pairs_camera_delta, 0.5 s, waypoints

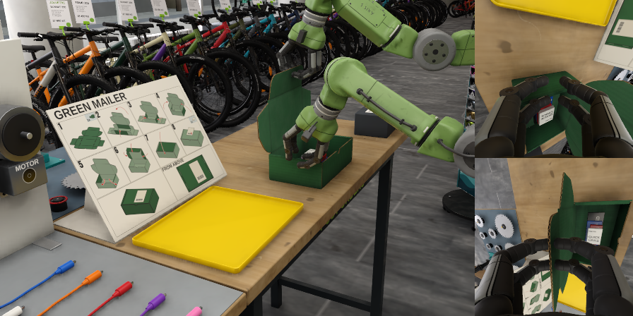R 153 -223 1364, -27 83 49, 81 47 -35, 0, tips 18 -8 129, 18 7 130, -18 8 129, -18 -8 130. L 150 -5 1235, -31 67 68, -81 -56 18, 16, tips 19 16 147, 18 -16 146, -18 -12 145, -18 15 146. Base. Camera 1341, -4 -94 -34

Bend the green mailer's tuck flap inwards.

R: position x=+17 y=+16 z=-4 rotation rx=+21.7 ry=-12.1 rz=+32.5 thumb thumb_x=+0 thumb_y=+11 thumb_z=-8 index index_x=+0 index_y=-21 index_z=-16 middle middle_x=+0 middle_y=-20 middle_z=-14 ring ring_x=+0 ring_y=+21 ring_z=-15 | L: position x=+1 y=+5 z=+1 rotation rx=-0.4 ry=-0.1 rz=+0.0 grip=+1 index index_x=+0 index_y=+0 index_z=+0 middle middle_x=+0 middle_y=-20 middle_z=+5 ring ring_x=+0 ring_y=+0 ring_z=+0 | base forward=+0 left=+0 turn_left=+0.0
